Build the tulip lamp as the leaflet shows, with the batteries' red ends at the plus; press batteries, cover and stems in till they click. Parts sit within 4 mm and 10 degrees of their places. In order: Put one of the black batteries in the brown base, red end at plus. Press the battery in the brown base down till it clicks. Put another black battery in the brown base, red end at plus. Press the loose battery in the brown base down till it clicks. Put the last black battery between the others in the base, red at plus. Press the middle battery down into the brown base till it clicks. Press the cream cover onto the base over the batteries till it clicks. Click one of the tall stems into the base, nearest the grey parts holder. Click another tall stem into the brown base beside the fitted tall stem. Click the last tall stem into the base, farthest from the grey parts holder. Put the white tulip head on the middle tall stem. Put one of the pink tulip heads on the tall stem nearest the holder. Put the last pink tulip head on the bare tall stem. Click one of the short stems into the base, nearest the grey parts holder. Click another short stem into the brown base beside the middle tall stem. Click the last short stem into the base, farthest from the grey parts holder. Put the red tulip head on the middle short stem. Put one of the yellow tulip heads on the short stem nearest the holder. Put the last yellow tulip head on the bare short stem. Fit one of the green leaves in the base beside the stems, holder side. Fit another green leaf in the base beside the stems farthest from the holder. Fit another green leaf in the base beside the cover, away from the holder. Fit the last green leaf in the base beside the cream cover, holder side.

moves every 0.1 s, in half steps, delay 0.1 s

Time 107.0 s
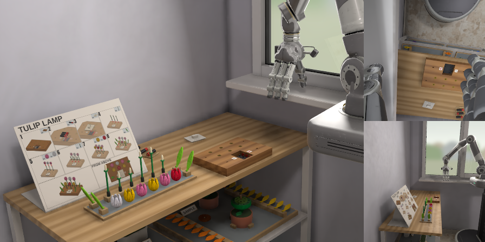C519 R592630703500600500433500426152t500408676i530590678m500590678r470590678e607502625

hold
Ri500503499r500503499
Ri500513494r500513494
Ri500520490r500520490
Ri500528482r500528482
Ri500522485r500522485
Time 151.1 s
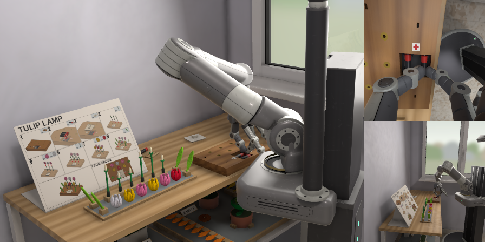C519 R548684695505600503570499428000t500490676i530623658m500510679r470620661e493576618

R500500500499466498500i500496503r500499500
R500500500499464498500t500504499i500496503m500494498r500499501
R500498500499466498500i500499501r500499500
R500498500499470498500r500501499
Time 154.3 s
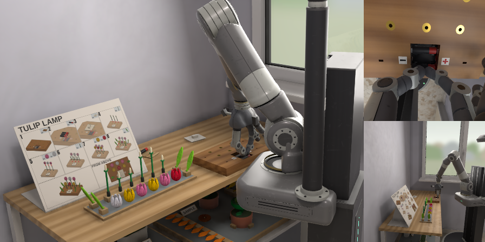C519 R548688695504600504574494567000t500490675i530610668m500510678r470611668e522552623

R502528499t500510496i500496503m500485493r500496502
R503532500t500510496i500493504m500483492r500494504
R503534500i500492505r500492505
Ri500492505m500483493r500492505
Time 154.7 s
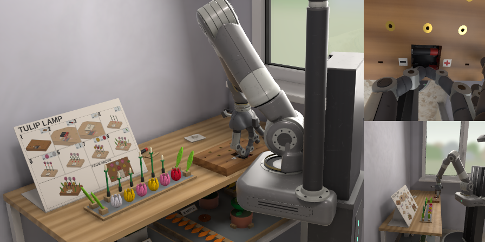C519 R548689695503600504574495567000t500492673i530606671m500509677r470607670e522552625

Ri500492504
Rt500510498r500496502
hold
Ri500497501m500482493r500498501
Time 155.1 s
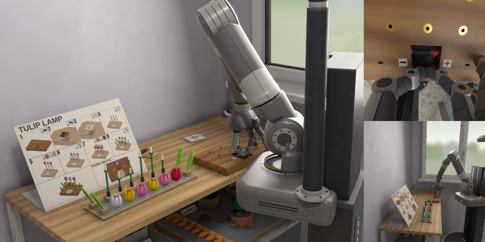C519 R548689695503600504574495567000t500492673i530597675m500509677r470600675e522553625

R504528499r500498501
R504516499
R504500499t500510497r500498501
R504482499e495498484
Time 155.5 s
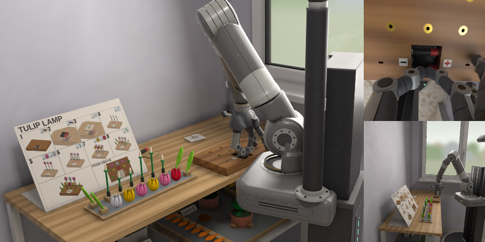C519 R548689695503600504574495567000t500492674i530595676m500509678r470598675e522552624

R497466502502504499500t500510496r500499500e497494475
R467464512500512500500t500505498i500508497m500488495r500507496e481504474
R436474525500522500500t500495500i500520489m500500498r500519488e457522482
R416488534500530500500t500488501i500523487m500508500r500523485e438536491
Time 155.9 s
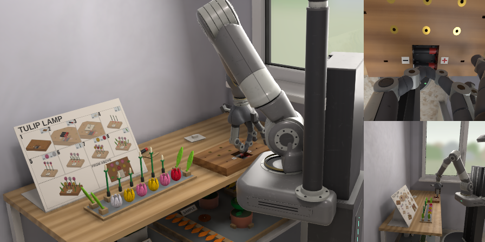C519 R544682697503600504578495562000t500491675i530599674m500509678r470600674e518554618

R407498536501536502500i500518488m500509500r500521485
R406502537502536503500i500513489r500512491
R403502537502536503500r500506495
R404502536501536504500t500498500
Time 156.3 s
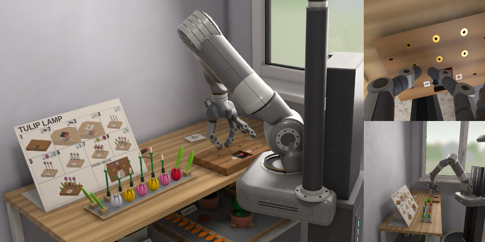C519 R523682705504600504592495539014t500481676i530621660m500518678r470623658e503565618

R406502537502534503500i500505496
R406502537502536503500i500505496
R404502536502536503500
R406500537502534503500i500503497
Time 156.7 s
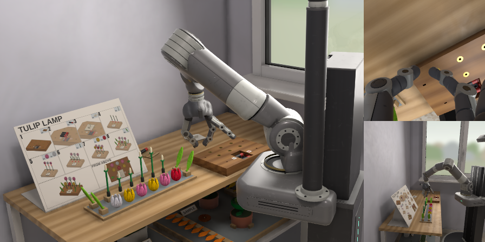C519 R504682712504600504599496515015t500480676i530622660m500518678r470624657e494574618

R406500537502534506500
R406502537502536506500
R406502537502536503500e468562521
R406500537502536503500e472564523
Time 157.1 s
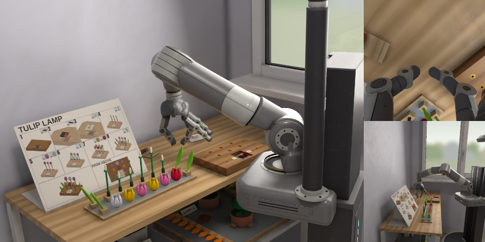C519 R480682721503600504599498483016t500479676i530625657m500518678r470624657e484590623

R406500537502536503500
R407500539502534503500
R408502538504534505500
R425510530504528505500
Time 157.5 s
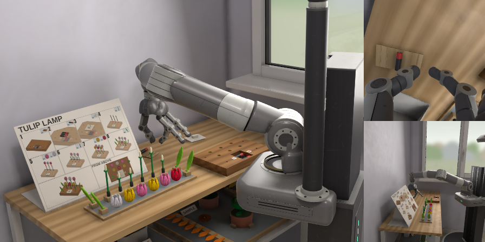C519 R458682729503600504590499457016t500479676i530625657m500518678r470624657e481604632

R445518523502520503500
R471520514501510504500
R492518506
R503510500501500502500
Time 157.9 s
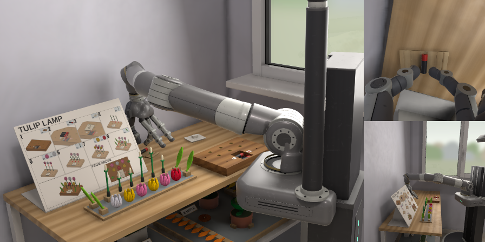C519 R448686732502600504584500445016t500479676i530625657m500518678r470624657e480610637

hold
R501500502
hold
hold
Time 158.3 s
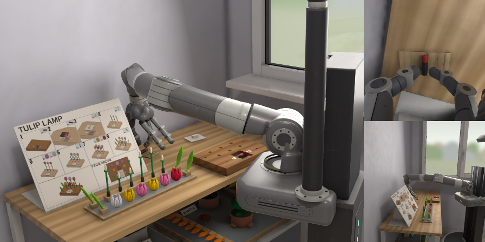C519 R448687732502600505584501445016t500479676i530625657m500518678r470624657e480610637

hold
R502512499501498502500
R502524499
R502526499500498500500
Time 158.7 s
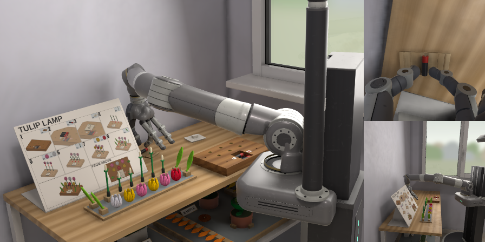C519 R449689732501600505584502446016t500479676i530625657m500518678r470624657e480611636

R500520500
R501516502
R500514500
R500508500
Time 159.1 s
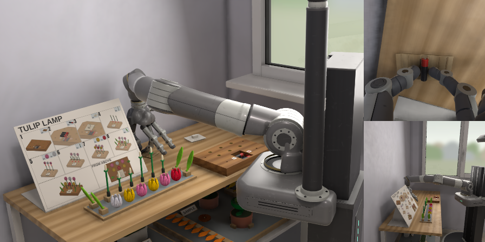C519 R449694733501600505584501447016t500479676i530625657m500518678r470624657e479613636

hold
Rt500504500m500496500
Rt500505500
Rm500496500
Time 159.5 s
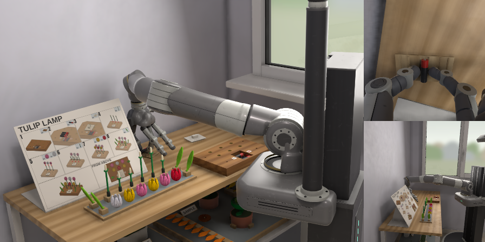C519 R449694732501600505584502447013t500481676i530625657m500517678r470624657e479613636

Rt500505500m500495500
Rt500502499m500496499
Rt500504498i500496504m500492497r500496503
Ri500493506r500493506
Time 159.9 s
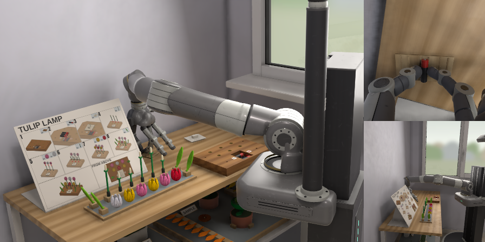C519 R449694732501600505584502447009t500483676i530625657m500515678r470624657e479613636

Rt500506498i500493506m500492497r500493506
R500500500r500494505
R500488500i500496503r500494504
R506476498
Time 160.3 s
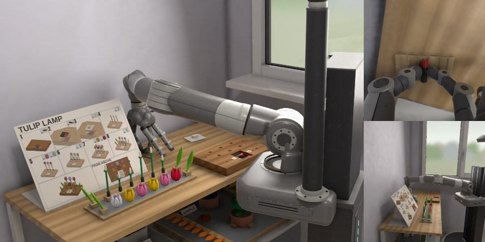C519 R449694732501600505584501446007t500484676i530618663m500515678r470616664e479612636

R538470487500502500500i500496502m500492497r500497502e497478472
R571474475500506500500i500497502e495466456
R590478466500508500500
R597484463500508500500
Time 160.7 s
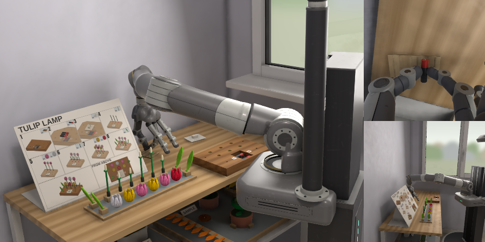C519 R459688729501600505583502444007t500484676i530614666m500515678r470613666e479605628

R602488463499508498500
R603488461499508498500
R604490463499508498500
R603490464498508497500e508472474
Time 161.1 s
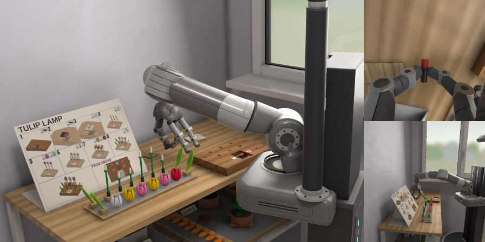C519 R482685721500600506579503439007t500484676i530613666m500515678r470613666e481595619

R602490463498508497500
R603492461499510498500
R604492463499510498500
R604490466500508497500
